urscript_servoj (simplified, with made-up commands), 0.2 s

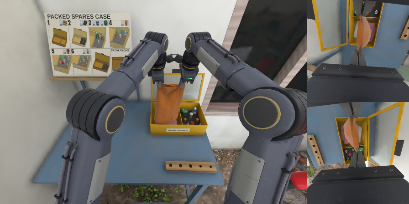R joints -23 33 -9 56 -14 80 -76, 591 -137 338, 27 8 -96, 96 0 27, 3. L joints -42 48 -24 42 -3 84 -66, 590 -27 338, 27 -8 -96, -96 0 -27, 2. Torso joints 475. Base. Head 0 41. Camera 58 -1 697, 75 0 -66, 0 -100 0
right: servoj([-0.4018, 0.5704, -0.1504, 0.9836, -0.2476, 1.4003, -1.3288])
right: rq_move(248)
left: servoj([-0.7363, 0.8464, -0.4163, 0.7311, -0.0478, 1.4709, -1.1582])
left: rq_move(249)
set_torso([0.475])
set_base([0.000, 0.000, 0.0000])
set_head([0.0011, 0.7219])

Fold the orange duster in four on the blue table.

right: servoj([-0.4207, 0.5602, -0.1478, 0.9544, -0.2521, 1.4454, -1.3188])
right: rq_move(255)
left: servoj([-0.7428, 0.8305, -0.4152, 0.7051, -0.0535, 1.5147, -1.1588])
left: rq_move(245)
